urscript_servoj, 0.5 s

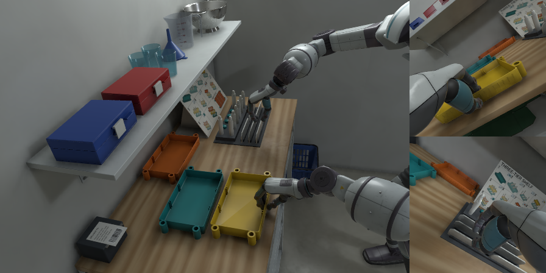R joints 71 63 -57 123 34 -83 75, 658 -308 106, 0 0 -100, 94 -33 0, 14, tips 21 41 153, 33 75 155, 9 75 154. L joints 65 56 -64 115 13 -41 57, 716 171 31, 34 -13 -93, -87 33 -36, 0, tips 22 -49 153, 33 -68 155, 9 -68 154. Torso joints 451. Base. Camera 870 963 883, 4 -83 -55, -99 3 -12
servoj([1.2352, 1.1037, -0.9893, 2.1550, 0.5922, -1.4449, 1.3010]) # right
rq_move(226) # right
set_thumb([0.021, 0.041, 0.153]) # right
set_index([0.033, 0.075, 0.155]) # right
set_middle([0.009, 0.075, 0.154]) # right
servoj([1.1364, 0.9850, -1.1185, 2.0095, 0.2275, -0.7110, 0.9918]) # left
rq_move(255) # left
set_thumb([0.022, -0.049, 0.153]) # left
set_index([0.033, -0.068, 0.155]) # left
set_middle([0.009, -0.068, 0.154]) # left
set_torso([0.451])
set_base([0.000, 0.000, 0.0000])

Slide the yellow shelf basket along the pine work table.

rq_move(225) # right
set_index([0.034, 0.075, 0.155]) # right
servoj([1.0594, 0.9891, -1.0422, 2.0482, 0.0922, -0.7047, 1.0914]) # left
set_thumb([0.024, -0.065, 0.148]) # left
set_index([0.032, -0.060, 0.152]) # left
set_middle([0.008, -0.060, 0.150]) # left
set_base([0.000, 0.000, -0.0001])
